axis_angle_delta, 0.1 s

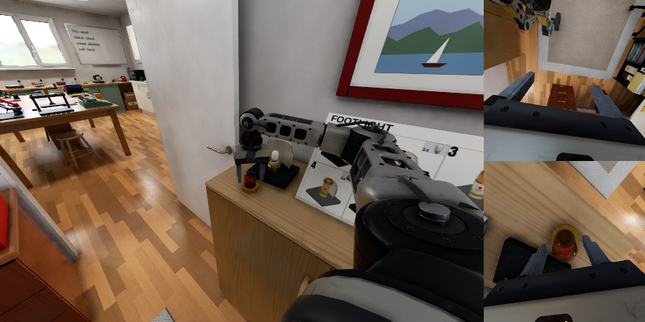R 421 -437 50, 0 0 -100, 60 80 0, 68. L 226 335 408, 0 0 -100, 0 100 0, 110. Base. Head -46 30. Camera 103 -65 401, 60 -62 -50, -72 -70 0

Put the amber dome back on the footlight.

right position: 0.0 0.0 -1.3; rotation: 0.23 -0.96 0.13 0.1
left position: 0.0 0.0 0.0
base: 0.0 0.0 0.0
